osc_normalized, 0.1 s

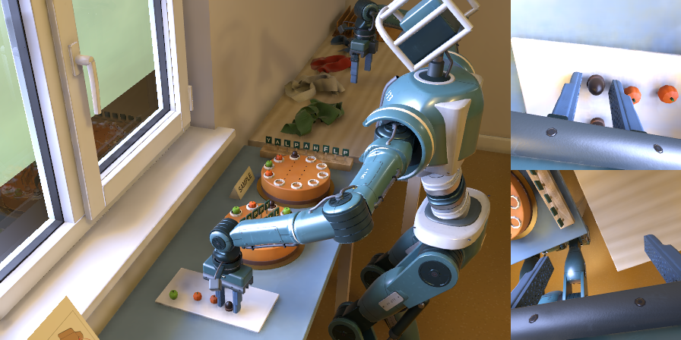R 338 -319 304, 0 0 -100, 0 -100 0, 110. L 309 565 27, 0 0 -100, 100 0 0, 34. Base. Camera -308 1497 1070, 43 -74 -51, -87 -50 -1

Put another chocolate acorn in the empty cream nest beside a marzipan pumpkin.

[0.000, 0.000, 0.000, 0.000, 0.000, 0.000, -1.00, 0.000, 0.000, 0.000, 0.000, 0.000, 0.000, 0.66, 0.000, 0.000, 0.000]
